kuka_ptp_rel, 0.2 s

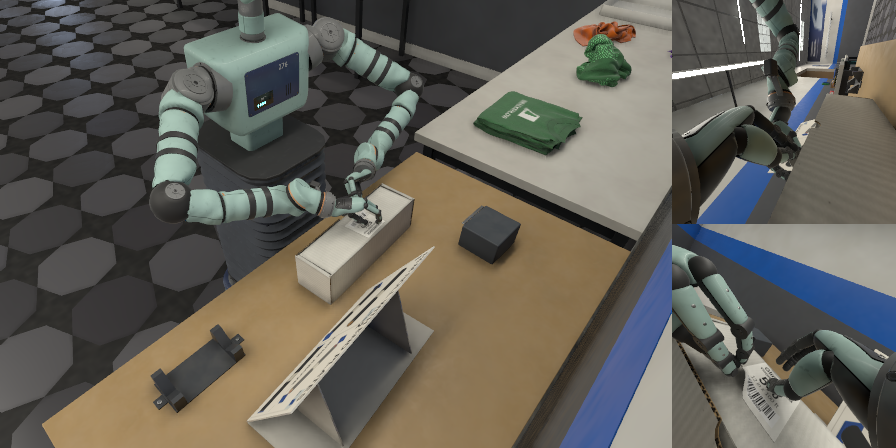R joints 59 56 -78 115 -4 -35 108, 492 -46 926, 33 47 -82, 72 43 54, 23, tips 13 23 104, 18 59 105, 3 59 105. L joints 52 47 -83 112 -72 -36 112, 430 -26 927, 71 -55 -44, 10 70 -71, 0, tips 10 -34 104, 18 -38 104, 3 -39 104. Torso joints 270. Base. Camera 1009 -699 1705, -51 52 -69, 72 69 -1

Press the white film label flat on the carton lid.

R: PTP_REL {A1 -0.28, A2 -0.33, A3 0.09, A4 -0.69, A5 -0.43, A6 0.50, A7 -0.06}
R: GRIP(26.3)
L: PTP_REL {A1 0.16, A2 0.02, A3 0.11, A4 -0.14, A5 -0.01, A6 0.19, A7 0.20}
L: SET_thumb({thumb_x -0.1, thumb_y 2.5, thumb_z 0.5})
L: SET_index({index_x -0.2, index_y -4.6, index_z 1.4})
L: SET_middle({middle_x -0.1, middle_y -2.7, middle_z 0.4})
